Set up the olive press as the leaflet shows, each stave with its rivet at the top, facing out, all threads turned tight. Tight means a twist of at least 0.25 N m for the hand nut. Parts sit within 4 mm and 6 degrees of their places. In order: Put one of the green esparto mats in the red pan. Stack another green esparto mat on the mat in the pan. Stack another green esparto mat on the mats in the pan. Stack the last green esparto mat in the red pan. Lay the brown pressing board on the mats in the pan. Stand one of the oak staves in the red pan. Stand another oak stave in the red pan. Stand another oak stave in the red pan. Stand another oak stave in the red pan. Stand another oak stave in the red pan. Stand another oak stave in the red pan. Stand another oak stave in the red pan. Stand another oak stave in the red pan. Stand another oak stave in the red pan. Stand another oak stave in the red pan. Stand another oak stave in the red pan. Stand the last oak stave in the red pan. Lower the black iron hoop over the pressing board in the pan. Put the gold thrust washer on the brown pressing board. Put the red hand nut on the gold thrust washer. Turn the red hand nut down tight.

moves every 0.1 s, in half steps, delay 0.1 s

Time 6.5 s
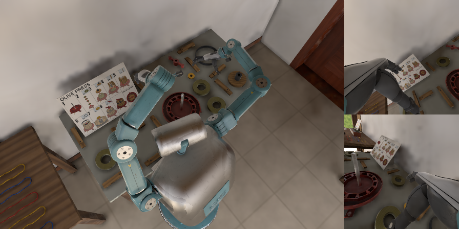C564 R561795465483591461407498537096t515464607i521630607m504630608e621755413 L484711383500600500570500428096t515512623i521394624m504394625e463701316

R498600502500478500500
R498610500500476500500
R498606500500478500500
R500586500502482500500
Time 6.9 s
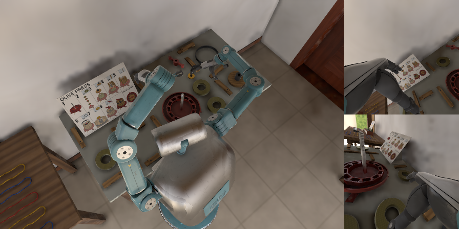C564 R561817465489590459402498521096t515464607i521630607m504630608e617764419 L484712383500600500570500428096t515512623i521394624m504394625e463701316

R500560500502488500500
R500530500
R500510500500498500500
hold
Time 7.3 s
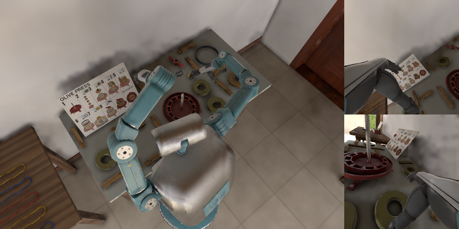C564 R561825465491591459401498516096t515464607i521630607m504630608e615767421 L484712383500600500570500428096t515512623i521394624m504394625e463701316

hold
hold
R500510500
R500522500
R500538500500500498500
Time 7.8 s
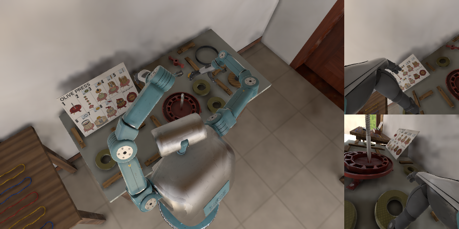C564 R561826465491591459401497515096t515464607i521630607m504630608e615768421 L484711383500600500570500428096t515512623i521394624m504394625e463701316

R500546500
R500546500
R498538500
R500528502
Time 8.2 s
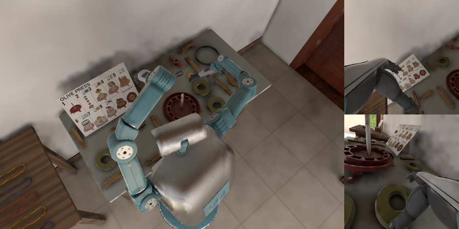C564 R561835465492590458401498515096t515464607i521630607m504630608e613771422 L484712383500600500570500428096t515512623i521394624m504394625e463701316

R500518500
hold
hold
hold
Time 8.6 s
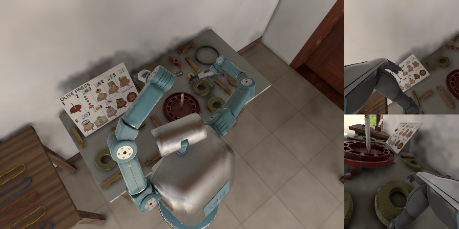C564 R561838465492591458401498515096t515464607i521630607m504630608e612773422 L484712383500600500570500428096t515512623i521394624m504394625e463701316

Rt500505505i500493505m500495505
Rt500511509i500488510m500489510
Rt500512509i500488510m500488510
Rt500510507i500488509m500487509
Rt500504503i500487508m500487508
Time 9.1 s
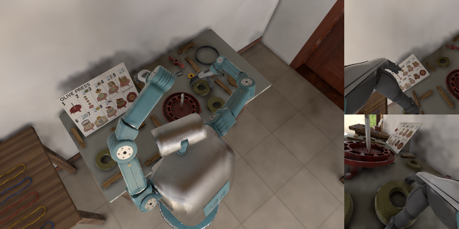C564 R561838465492591458401498515096t515474615i521618617m504619618e612773422 L484712383500600500570500428096t515512623i521394624m504394625e463701316

Rt500497498i500498500m500500499
Rt500497497i500497500m500503497
Rt500499498i500496500m500501498
Rt500508504i500491504m500495503
